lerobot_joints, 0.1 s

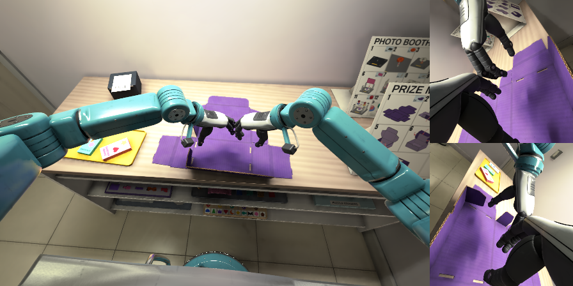R joints 51 31 -49 104 56 -69 -13, 502 -77 104, 9 -1 -100, 44 90 3, 44, tips 15 17 125, 21 76 125, 4 76 125. L joints 71 30 -80 96 59 -48 3, 521 30 82, 10 -1 -100, -47 88 -5, 96, tips 15 12 123, 21 -106 124, 4 -106 125. Torso joints 278. Base. Head 5 54. Camera 152 6 563, 58 5 -81, 8 -100 0
{"right_j1.pos": 50.6, "right_j2.pos": 30.7, "right_j3.pos": -49.1, "right_j4.pos": 104.1, "right_j5.pos": 55.9, "right_j6.pos": -68.6, "right_j7.pos": -13.4, "right_grip.pos": 46, "right_thumb_x.pos": 15.2, "right_thumb_y.pos": 16.7, "right_thumb_z.pos": 124.7, "right_index_x.pos": 20.6, "right_index_y.pos": 76.1, "right_index_z.pos": 125.4, "right_middle_x.pos": 4.2, "right_middle_y.pos": 76.1, "right_middle_z.pos": 125.4, "left_j1.pos": 70.9, "left_j2.pos": 30.3, "left_j3.pos": -79.9, "left_j4.pos": 95.8, "left_j5.pos": 59.1, "left_j6.pos": -48.3, "left_j7.pos": 3.3, "left_grip.pos": 100, "left_thumb_x.pos": 15.2, "left_thumb_y.pos": 11.9, "left_thumb_z.pos": 122.8, "left_index_x.pos": 21.0, "left_index_y.pos": -105.9, "left_index_z.pos": 123.8, "left_middle_x.pos": 3.8, "left_middle_y.pos": -106.0, "left_middle_z.pos": 125.0, "t1.pos": 278.5, "forward.pos": 0.0, "left.pos": 0.0, "turn_left.pos": 0.0, "pan.pos": 4.5, "tilt.pos": 54.3}

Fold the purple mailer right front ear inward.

{"right_j1.pos": 47.2, "right_j2.pos": 34.0, "right_j3.pos": -46.7, "right_j4.pos": 110.5, "right_j5.pos": 50.1, "right_j6.pos": -69.5, "right_j7.pos": -2.7, "right_grip.pos": 23, "right_thumb_x.pos": 15.7, "right_thumb_y.pos": 28.5, "right_thumb_z.pos": 122.3, "right_index_x.pos": 20.6, "right_index_y.pos": 68.4, "right_index_z.pos": 124.0, "right_middle_x.pos": 4.2, "right_middle_y.pos": 72.3, "right_middle_z.pos": 124.4, "left_j1.pos": 70.1, "left_j2.pos": 29.2, "left_j3.pos": -80.1, "left_j4.pos": 96.0, "left_j5.pos": 56.6, "left_j6.pos": -49.0, "left_j7.pos": 6.2, "left_grip.pos": 100, "left_thumb_x.pos": 15.0, "left_thumb_y.pos": 11.5, "left_thumb_z.pos": 122.9, "left_index_x.pos": 21.4, "left_index_y.pos": -105.6, "left_index_z.pos": 123.8, "left_middle_x.pos": 3.8, "left_middle_y.pos": -106.2, "left_middle_z.pos": 125.0, "t1.pos": 278.5, "forward.pos": 0.0, "left.pos": 0.0, "turn_left.pos": 0.0, "pan.pos": 4.5, "tilt.pos": 54.4}
